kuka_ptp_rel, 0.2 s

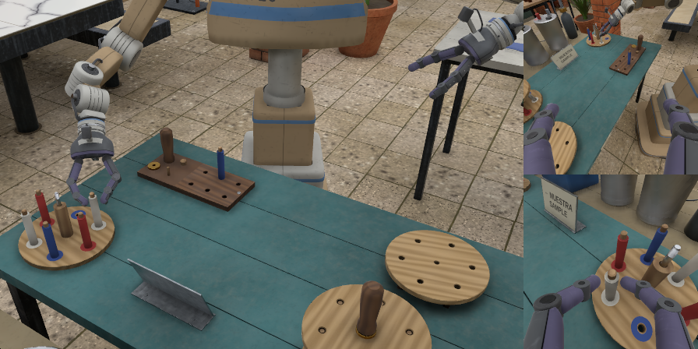R joints 13 33 3 80 -39 -26 126, 547 -418 82, 78 15 -60, 18 -98 0, 24, tips 0 -21 145, 0 20 146. L joints 78 58 -58 77 -83 39 118, 433 279 318, 8 -82 -56, -100 -6 -5, 126, tips 0 75 146, 0 -74 147. Torso joints 565. Base. Camera 1457 -38 776, -82 -2 -57, -2 100 0

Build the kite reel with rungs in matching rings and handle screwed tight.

R: GRIP(35.6)
R: SET_thumb({thumb_x 0.0, thumb_y -1.0, thumb_z -0.1})
R: SET_index({index_x 0.0, index_y 1.0, index_z -0.1})
